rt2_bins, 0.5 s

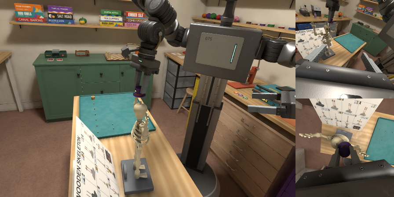R 619 -210 446, 16 -6 -98, -36 -93 0, 30. L 526 183 467, -13 -95 -28, -99 13 0, 110. Base. Camera 1179 77 726, -81 -36 -45, -44 89 8

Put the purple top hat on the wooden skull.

0 145 142 126 128 128 128 208 128 128 128 128 128 128 0 128 128 128
